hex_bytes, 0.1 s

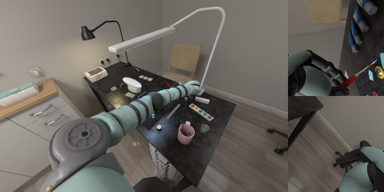R 422 449 2, 0 100 0, 71 0 70, 81, tips 13 -10 103, 18 89 104, 3 90 105. L 166 490 602, -69 64 34, -36 10 -93, 5, tips 13 -29 105, 21 -45 106, 6 -48 106. Base. Head 46 35. Camera 587, -8 66 74, 99 12 0

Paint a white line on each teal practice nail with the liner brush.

80080080080080080000080080080080080080080080080082780281C800800800FFF800800800800800800800800800800800800800800
